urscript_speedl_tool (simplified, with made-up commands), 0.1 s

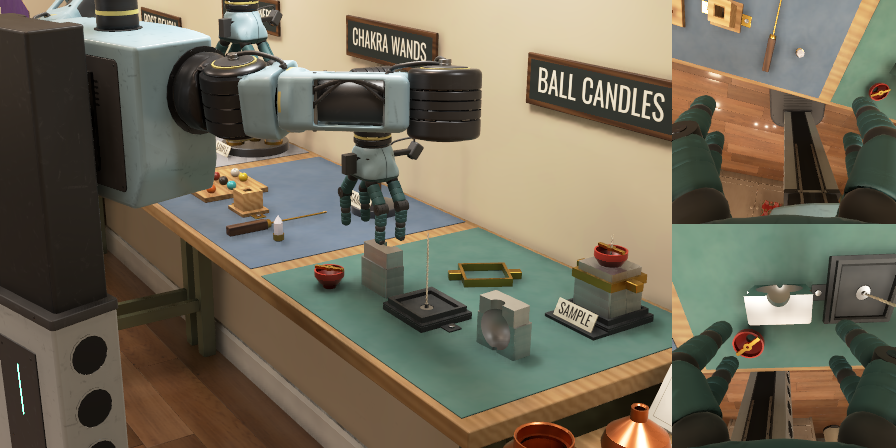R 54 524 1505, 0 100 0, 49 -1 -87, 87, tips 18 -52 131, 19 52 131, -19 52 131, -19 -52 131. L -167 347 1759, 0 100 0, 73 0 -69, 112, tips 19 66 131, 19 -66 131, -19 -66 131, -19 66 131. Camera 643, 0 33 94, 100 1 0

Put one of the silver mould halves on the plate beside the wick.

right: speedl(in_tool([0.000, -0.004, 0.022, 0.00, 0.00, 0.00]), a=5)
right: rq_move(55)
right: set_thumb([0.000, 0.000, 0.000])
right: set_index([0.000, 0.000, 0.000])
right: set_middle([0.000, 0.000, 0.000])
right: set_ring([0.000, 0.000, 0.000])
left: speedl(in_tool([0.000, 0.000, 0.000, 0.00, 0.00, 0.00]), a=5)
left: rq_move(0)
left: set_thumb([0.000, 0.000, 0.000])
left: set_index([0.000, 0.000, 0.000])
left: set_middle([0.000, 0.000, 0.000])
left: set_ring([0.000, 0.000, 0.000])
